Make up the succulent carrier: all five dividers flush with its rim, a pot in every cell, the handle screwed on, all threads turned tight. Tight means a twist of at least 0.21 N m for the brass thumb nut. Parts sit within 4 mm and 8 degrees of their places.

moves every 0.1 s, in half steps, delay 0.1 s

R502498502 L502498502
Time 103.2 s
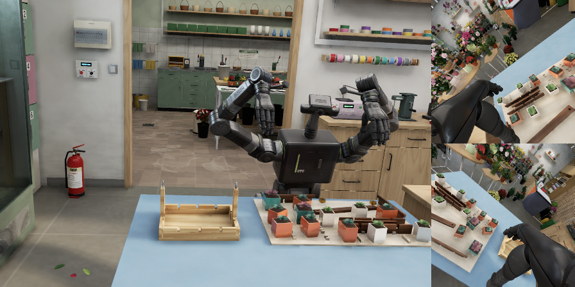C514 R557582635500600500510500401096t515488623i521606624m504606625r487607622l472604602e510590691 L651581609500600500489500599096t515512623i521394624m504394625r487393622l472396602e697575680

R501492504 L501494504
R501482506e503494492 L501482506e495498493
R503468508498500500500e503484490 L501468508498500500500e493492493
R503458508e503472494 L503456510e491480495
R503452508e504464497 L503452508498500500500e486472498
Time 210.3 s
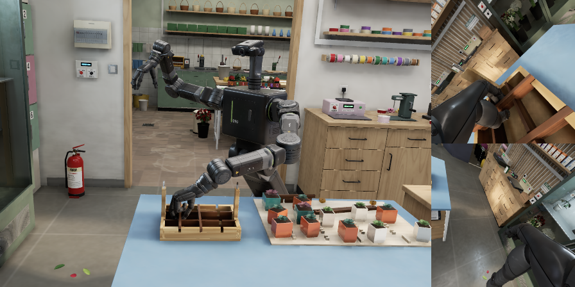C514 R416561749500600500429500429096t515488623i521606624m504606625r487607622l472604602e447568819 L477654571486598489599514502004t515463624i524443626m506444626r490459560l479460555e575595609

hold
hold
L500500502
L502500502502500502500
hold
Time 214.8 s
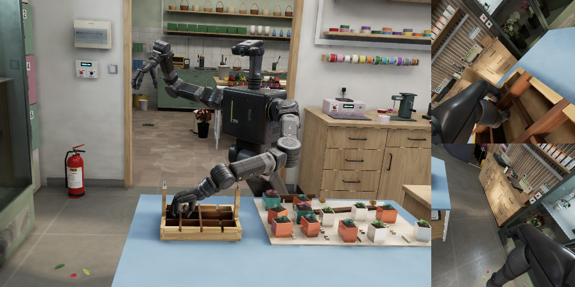C514 R416561751500600499429500430096t515488623i521606624m504606625r487607622l472604602e447568819 L477655571478597490597522495005t516463625i524443626m506445626r490459560l479460555e576600610

L508532499
L508534499t498494498
L499506492502500500500
hold
L501506494502500500500
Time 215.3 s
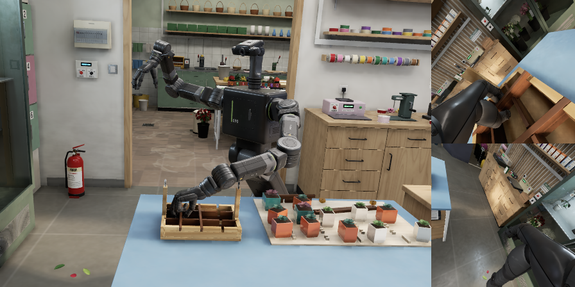C514 R417561751500600499429500429096t515488623i521606624m504606625r487607622l472604602e446568819 L477654571476597490597524494005t516464625i524443626m506445625r490459560l479460555e576600611

hold
hold
L501504494m500500499
L501502492
L503498492501500496500
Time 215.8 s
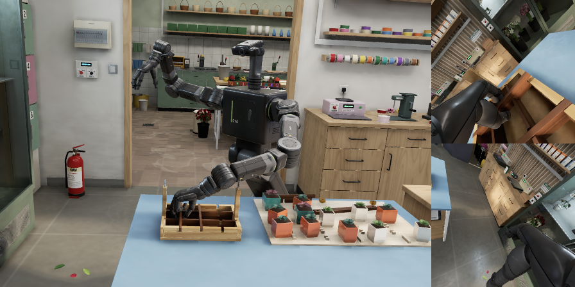C514 R416560750500600500429500429096t515488623i521606624m504606625r487607622l472604602e446568819 L477653571475597491597524494005t515466625i524445625m506446625r490459560l479460555e576601611

L505494493501498492500i500502500m500500501
L503488494499498492500
L502484498499498492500
R501500504 L502484502499500492500
L502486502501500494500
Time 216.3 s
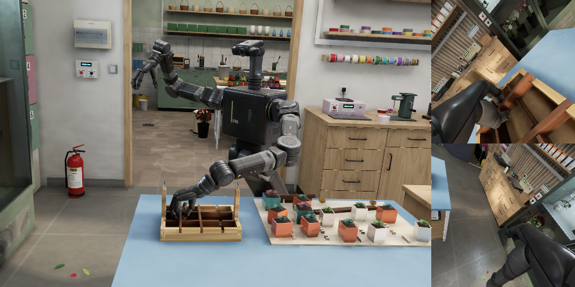C514 R416560749500600500429500429096t515488623i521606624m504606625r487607622l472604602e447568819 L477652569482598491598518495005t514463624i525442627m506444626r490459560l479460555e575598610

hold
L504496501
Li499505498m500502498
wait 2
L504500503
L503504504
L503508504t501493499m499502500
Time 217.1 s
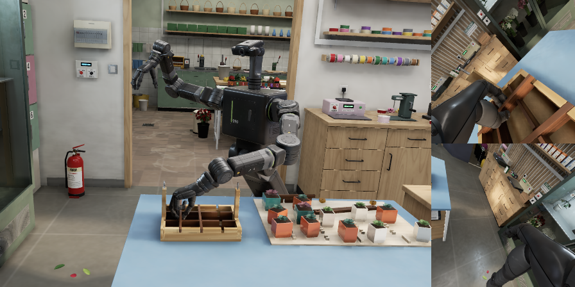C514 R416561749500600500429500429096t515488623i521606624m504606625r487607622l472604602e447568819 L477651570484598491599516496005t514463624i525443626m507444625r490459560l479460555e575596609

L505510507
L505508505
L506506503
hold
L504504501500502500500
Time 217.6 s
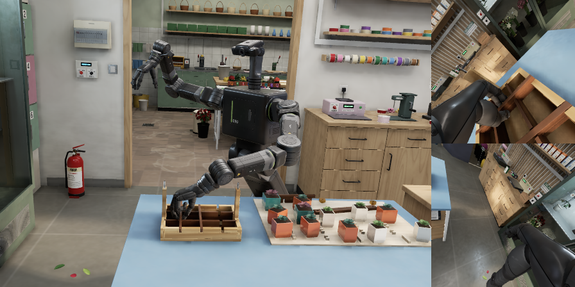C514 R416561749500600500429500429096t515488623i521606624m504606625r487607622l472604602e447568819 L478653570484598491599516495004t514463625i525443626m506444626r490459560l479460555e575597610

L502504500
L498504500500502500500
L502498498500500500500t502493498
L504498501
hold
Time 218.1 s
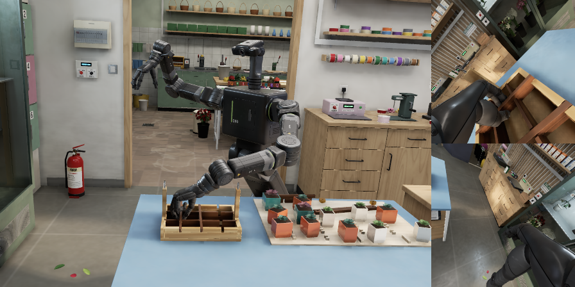C514 R416561750500600500429500429096t515488623i521606624m504606625r487607622l472604602e447568819 L478653571483598491599516495005t515463625i525443626m506444626r490459560l479460555e575597610

hold
L502500500500502500500
hold
hold
hold
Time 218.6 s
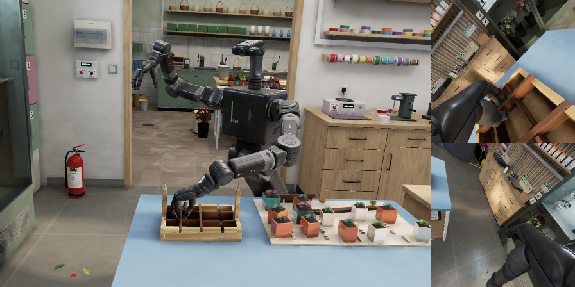C514 R416561750500600500429500429096t515488623i521606624m504606625r487607622l472604602e447568819 L478653571483598491599516494005t515463625i525443626m506444626r490459560l479460555e575597610

L504500499500502500500
L504504499
L504508499500502500500
L504508501
hold
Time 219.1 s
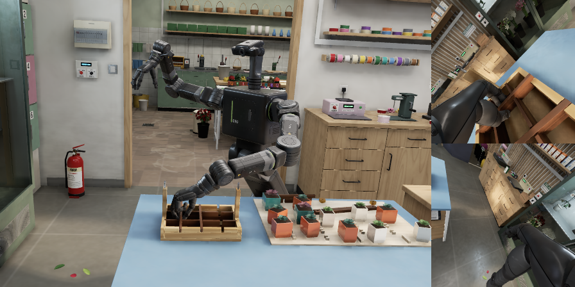C514 R416561750500600500429500429096t515488623i521606624m504606625r487607622l472604602e447568819 L478653571483598491598516493004t515463625i525442626m506444626r490459560l479460555e575598610

hold
hold
Le500494498
Le499478494
Le497466492
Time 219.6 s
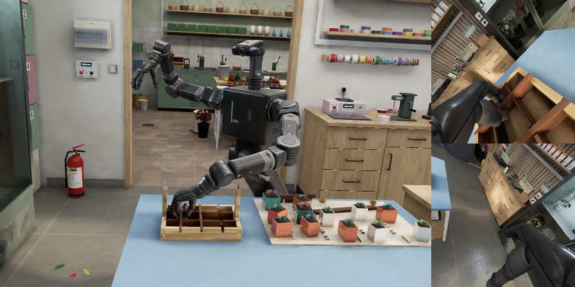C514 R416561750500600500429500429096t515488623i521606624m504606625r487607622l472604602e447568819 L478654571483598491598516493004t515462625i525442626m506444626r490459560l479460555e575597610

Le495462491
Le493464493
Le489466492
L502504500t500494498i498506498e488466496
Le490468499
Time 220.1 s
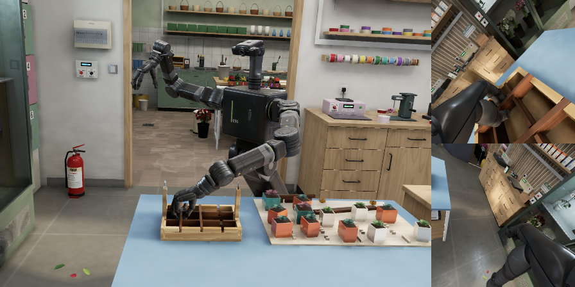C514 R416561750500600500429500429096t515488623i521606624m504606625r487607622l472604602e447568819 L478654571483598491598516493004t516462625i525442626m506444626r490459560l479460555e574588608

Le486468498
Le486470500
Le482472500
Le484472502
Le484476502
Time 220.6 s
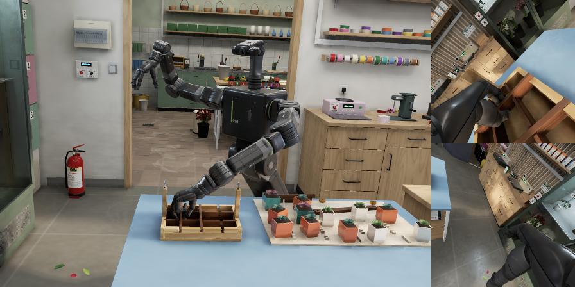C514 R416561750500600500429500429096t515488623i521606624m504606625r487607622l472604602e447568819 L478654571483598491598516493004t515463625i524443626m506444626r490459560l479460555e570580607

Le488482502
hold
hold
hold
L504500499500498500500
L504498499500496500500
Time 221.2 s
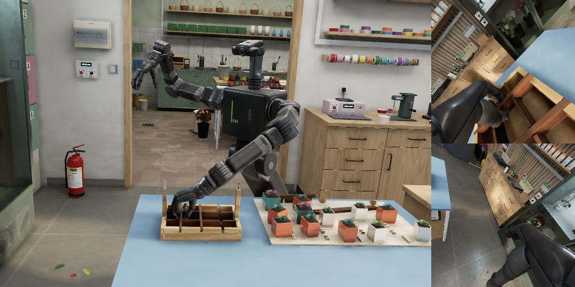C514 R416561750500600500429500429096t515488623i521606624m504606625r487607622l472604602e447568819 L478654571483598491598516493004t515463625i524443626m506444626r490459560l479460555e568576608

L502498498500494500500
L502496498500494502500
L502496500500494502500e508502497
L502496500500494500500e508498499
L502496500500494500500e504498499
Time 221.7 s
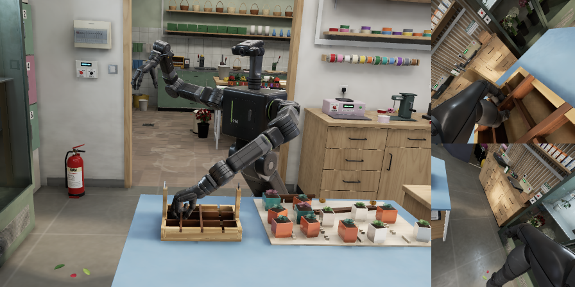C514 R416561750500600500429500429096t515488623i521606624m504606625r487607622l472604602e447568819 L478654571483598490599516498004t515463625i524443626m506444626r490459560l479460555e569576607

L502494500500494500500e502496498
hold
L502496500500498500500
hold
hold
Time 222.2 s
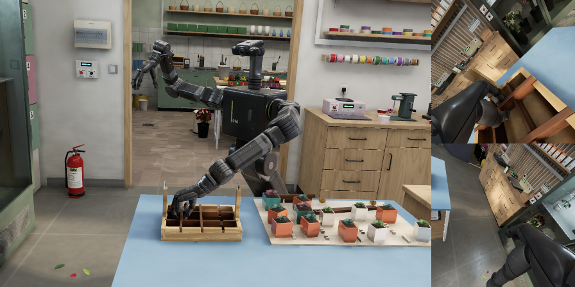C514 R416561749500600500429500429096t515488623i521606624m504606625r487607622l472604602e447568819 L478653571484598490599516501004t515463625i524443626m506444626r490459560l479460555e570575607

hold
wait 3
L502502500500502500500
hold
L504502501500504500500
L504502501e508516499
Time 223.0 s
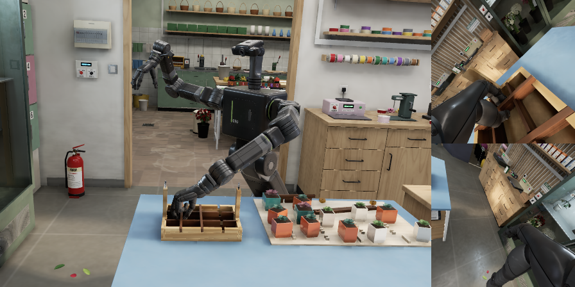C514 R416561749500600500429500429096t515488623i521606624m504606625r487607622l472604602e447568819 L478654571484598490599516501004t515463625i524443626m506444626r490459560l479460555e570575607

L504502499500498502500
L502502498500494502500
L500502500500494500500
L500504500e500506500
L502506500500498500500e504510499
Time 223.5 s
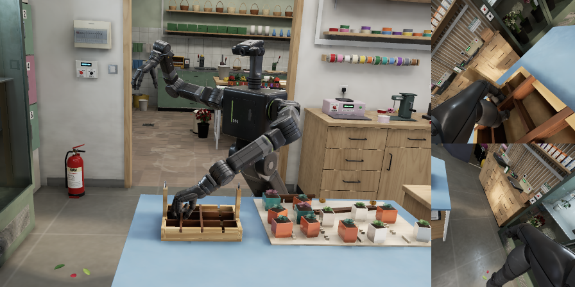C514 R416561750500600500429500429096t515488623i521606624m504606625r487607622l472604602e447568819 L478654571484598490599517502004t515463625i524444626m506444626r490459560l479460555e571577607

Le504510499
R502498498 L502498498
L502498500
hold
hold
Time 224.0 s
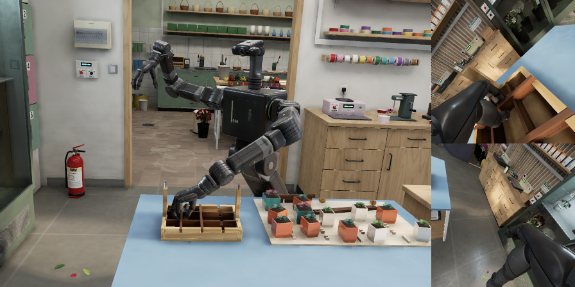C514 R416561749500600500429500429096t515488623i521606624m504606625r487607622l472604602e447568819 L478654571484598489599516503004t515463625i524444626m506444626r490459560l479460555e572578607

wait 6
Lt500489496i499506498m500505497r500499499l500499499
L502500500500504500500t501487495i499507498m500506497r500499498l500499498
L502500500500506500500r500499497
L504500499500506500500l500499498
L504500499500506500500r500499498l500499498e506514501
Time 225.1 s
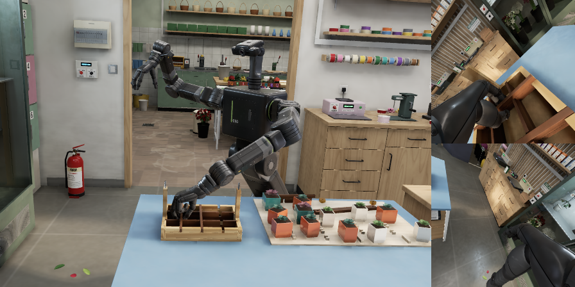C514 R416561749500600500429500429096t515488623i521606624m504606625r487607622l472604602e447568819 L478654571484598490599516501003t515462624i524444626m506444626r490458558l478459553e572579607

L504500501500506500500e506518499
Le506518499
L504500499500504500500
hold
L504502499
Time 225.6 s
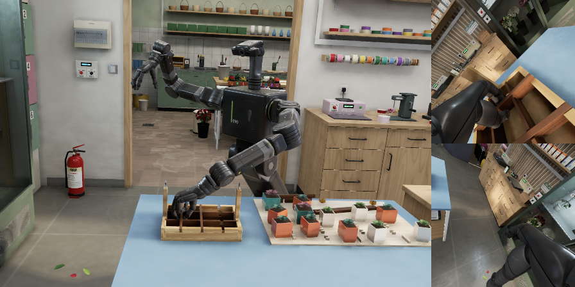C514 R416561750500600500429500429096t515488623i521606624m504606625r487607622l472604602e447568819 L479655571484598490599516497003t515462624i525443626m506444626r490457556l478458551e573582607

hold
L502502500500498500500
hold
L500504500500496500500
L500504500502494500500i498508497r499499499
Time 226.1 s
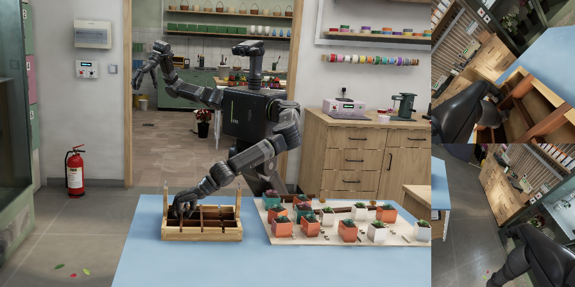C514 R416561750500600500429500429096t515488623i521606624m504606625r487607622l472604602e447568819 L479655571484598490599516498003t515462624i525443626m506444626r490457556l478458551e573582607

L500506500500492500500
L500506500500494500500
L500508500500496500500
hold
L500500498
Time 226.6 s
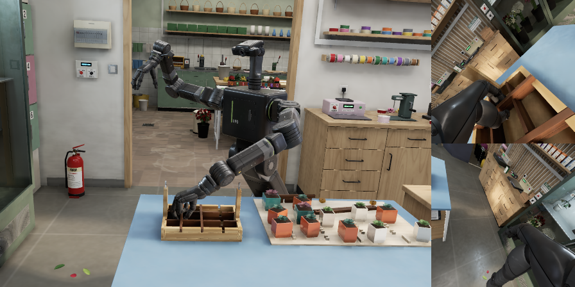C514 R416561750500600500429500429096t515488623i521606624m504606625r487607622l472604602e447568819 L479655571484598490599517503003t515462624i524444626m506444625r489457556l478458551e573581607

hold
hold
L502500500
hold
hold
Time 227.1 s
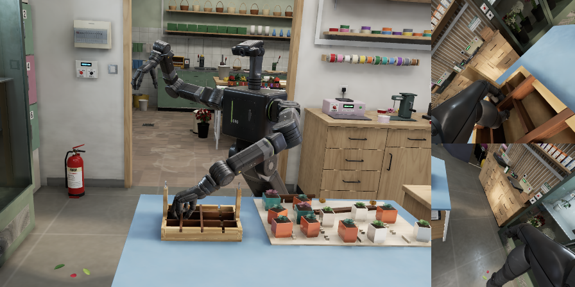C514 R416561750500600500429500429096t515488623i521606624m504606625r487607622l472604602e447568819 L479655571484598490599516503003t515462624i524444626m506444626r489457556l478458551e573581607

hold
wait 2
L502498500498500500500
L502494500496502499500
L502492500496504501500
L502490500494504501500
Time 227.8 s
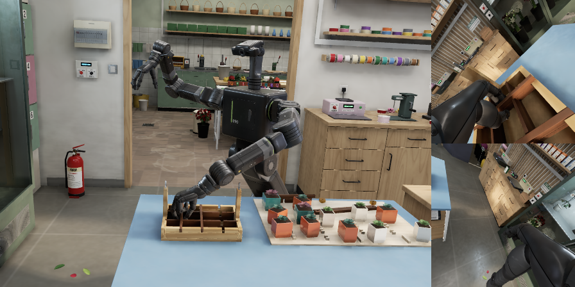C514 R416561749500600500429500429096t515488623i521606624m504606625r487607622l472604602e447568819 L479654571484598488599516502003t515462624i524444626m506444626r489457556l478458551e573580607

hold
hold
hold
hold
hold
hold
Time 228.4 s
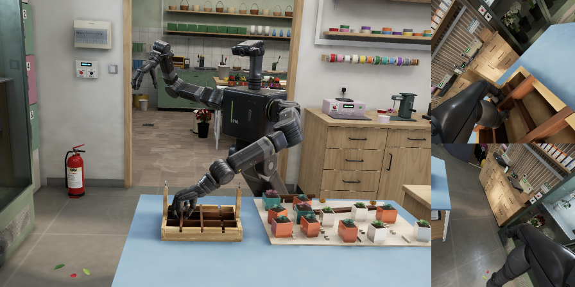C514 R416561749500600500429500429096t515488623i521606624m504606625r487607622l472604602e447568819 L479654571484598486599516500003t515462624i524444626m506444626r489457556l478458551e574579607

hold
L502500500
L502500500498502500500
L502500500
L502500500
L504500501500502500500
L504500501498504500500
L504500501
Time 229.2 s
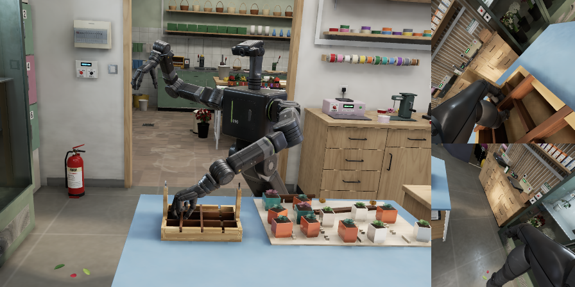C514 R416561749500600500429500429096t515488623i521606624m504606625r487607622l472604602e447568819 L479654571484598486599516499003t515462624i524444626m506444626r489457556l478458551e574579607

hold
L502500500500496500500
L500500500500494502500
L500500500498494502500
L500500500498496500500t502488496i498508497
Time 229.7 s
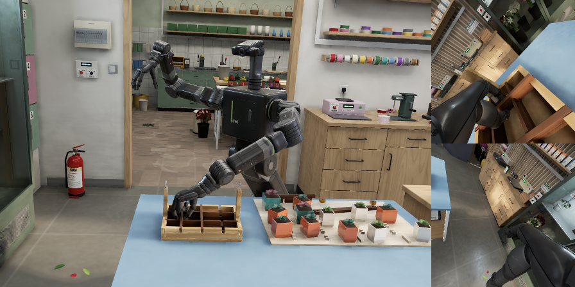C514 R416561749500600500429500429096t515488623i521606624m504606625r487607622l472604602e447568819 L479654571484598485599516500003t515462624i524444626m506444626r489457556l478458551e574579607

hold
hold
L504500501500502500500
hold
hold
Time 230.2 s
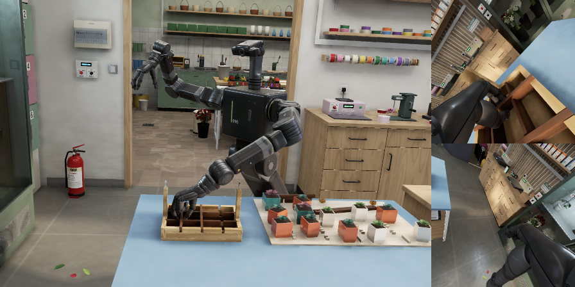C514 R416561749500600500429500429096t515488623i521606624m504606625r487607622l472604602e447568819 L478655571485597484599516501003t515462624i524444626m506444626r489457556l478458551e573578607

hold
hold
hold
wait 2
L502502500
L502504500
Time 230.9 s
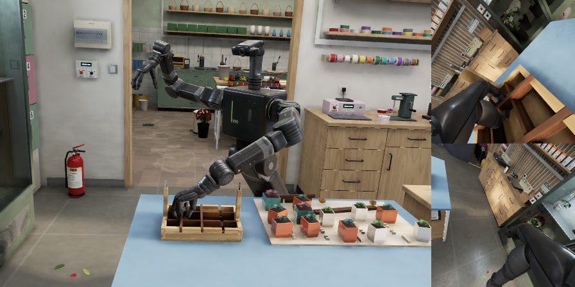C514 R416561749500600500429500429096t515488623i521606624m504606625r487607622l472604602e447568819 L479655571485597484599516501003t515462624i524444626m506444626r489457556l478458551e573578607

L502506500498500502500
hold
L502504500498500500500
hold
hold
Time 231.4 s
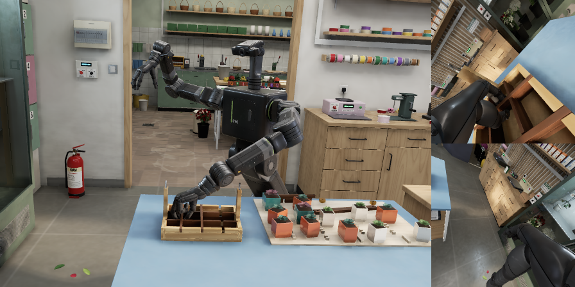C514 R416561749500600500429500429096t515488623i521606624m504606625r487607622l472604602e447568819 L479656571484597482599516500003t515462624i524444626m506444626r489457556l478458551e573579607

hold
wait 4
Lt501494499i499504499m500503499
L502502500t500499500i500501500m500501500
Lt500501500i500499500m500499500
L504500499t500502500i500498500m500498500
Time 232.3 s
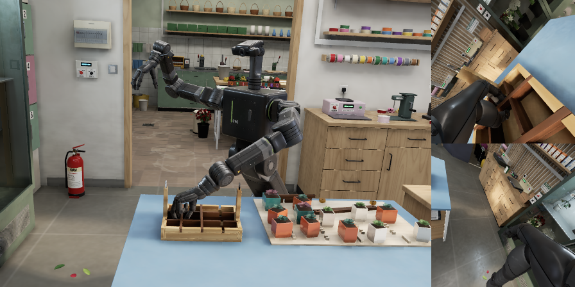C514 R416561750500600500429500429096t515488623i521606624m504606625r487607622l472604602e447568819 L478656571484597482599516500005t515463624i524443626m506443626r489457556l478458551e573579607

L504482501t500503500m500498500
L508458503t500504500i500497500m500497500
L518428514502504500500t500504500i500497500m500496500
L536416531502510498500t500501500m500498500r500502504l501502503e551432495
L556424548506522497500t500503500i500497499m500497499r500501504l500501503e571446495
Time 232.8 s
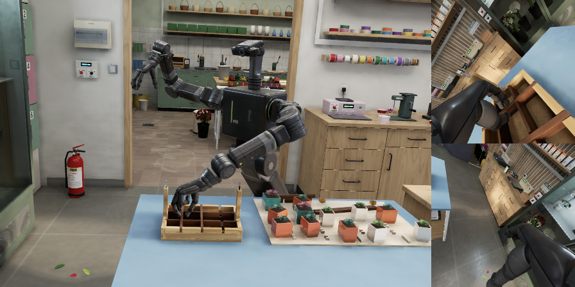C514 R416561749500600500429500429096t515488623i521606624m504606625r487607622l472604602e447568819 L481647573484597483599516499013t514467624i524439626m506439626r489457556l478458551e576573606

L567444557509532495500r500502506l500501504
L569466557511538495500
L564480553511540493500r500500503l501502504
L558492548511540491500r500500502
L551494545511540491500r500500502l501501503e524508501
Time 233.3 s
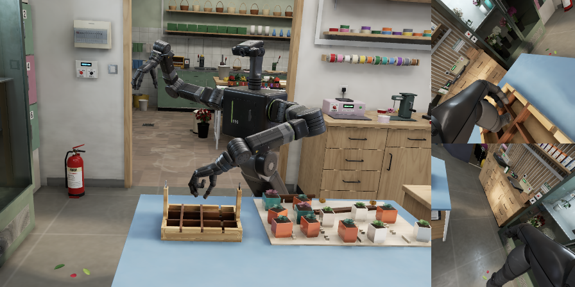C514 R416561750500600500429500429096t515488623i521606624m504606625r487607622l472604602e447568819 L496636587485599494595512472018t514469624i524436625m506437625r490459563l478461557e593568606

L547496542511540491500r500500502e516502502
L545496540509538491500r500500502l500500502
L545500538509538491500
L548498536508540489500r500501501
L550498537508540489500l501500500
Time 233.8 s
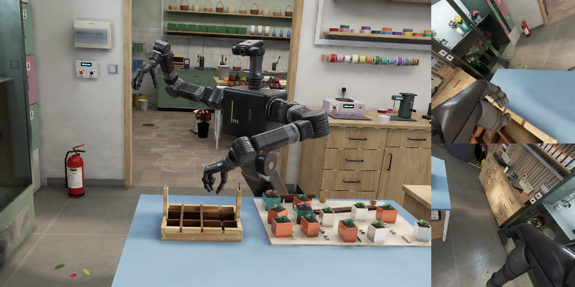C514 R416561750500600500429500429096t515488623i521606624m504606625r487607622l472604602e447568819 L508636599493600506581509442018t514470624i524436625m506437625r490459566l478461560e598569606

L550496537506538489500
L553498539506538489500e504492501
L557496540504540488500
L565496541504538488500
L573496544504538488500
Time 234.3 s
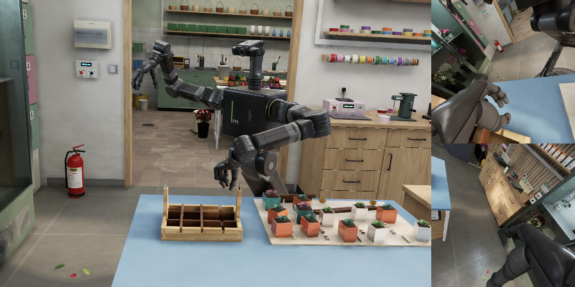C514 R416561750500600500429500429096t515488623i521606624m504606625r487607622l472604602e447568819 L522635609505599510557505418018t514470624i524436625m506437625r490460566l479461560e599569606

L585498545502538488500e536494505
L597496547502536488500e547494508
L605496546502530488500e562498516
L609496543499526490500e574504522
L612496539499522492500e583508529
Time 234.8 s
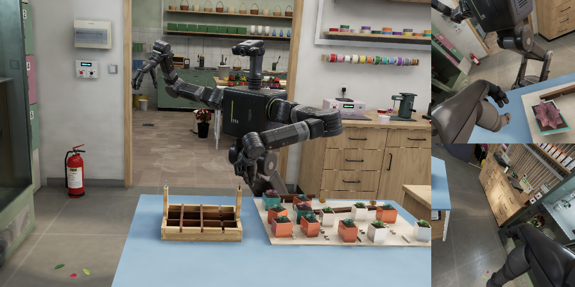C514 R416561750500600500429500429096t515488623i521606624m504606625r487607622l472604602e447568819 L546634621518598508530502405018t514470624i524436625m506437625r490460566l479461560e611568609

L614498535501518494500e592514538
L613498533501514496500e595518545
L613502531501510496500
L611514531501508496500
L603528530501506496500
